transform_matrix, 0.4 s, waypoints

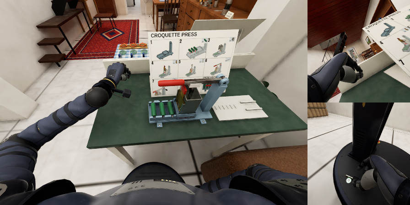R -55 -172 314, -48 -13 -87, -26 97 0, 21, tips 15 22 124, 15 71 126, 7 44 74, -10 40 66, -21 39 60. L 574 120 884, 71 -27 -65, -66 6 -75, 0, tips 14 -38 125, 18 -50 125, 7 -44 73, -10 -41 64, -22 -39 58. Base. Head -1 52. Camera 126 -1 1206, 62 -1 -78, -2 -100 0
right matrix: -0.836 -0.260 -0.483 -0.055 -0.228 0.965 -0.127 -0.172 0.499 0.004 -0.867 0.314; gripper: 0.021; thumb: 0.015 0.022 0.124; index: 0.015 0.071 0.126; middle: 0.007 0.044 0.074; ring: -0.010 0.040 0.066; little: -0.021 0.039 0.060
left matrix: -0.245 -0.664 0.707 0.574 -0.960 0.063 -0.274 0.120 0.137 -0.745 -0.652 0.884; gripper: 0.000; thumb: 0.014 -0.038 0.125; index: 0.018 -0.050 0.125; middle: 0.007 -0.044 0.073; ring: -0.010 -0.041 0.064; little: -0.022 -0.039 0.058
base: 0.000 0.000 0.000
head: -0.018 0.900

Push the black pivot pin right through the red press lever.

right matrix: -0.842 -0.230 -0.487 -0.055 -0.197 0.973 -0.120 -0.174 0.502 -0.005 -0.865 0.286; gripper: 0.018; thumb: 0.015 0.023 0.124; index: 0.015 0.070 0.126; middle: 0.006 0.043 0.073; little: -0.021 0.039 0.059
left matrix: -0.245 -0.663 0.707 0.574 -0.960 0.063 -0.274 0.119 0.137 -0.746 -0.652 0.885; thumb: 0.014 -0.042 0.124; index: 0.017 -0.052 0.125; little: -0.021 -0.039 0.058
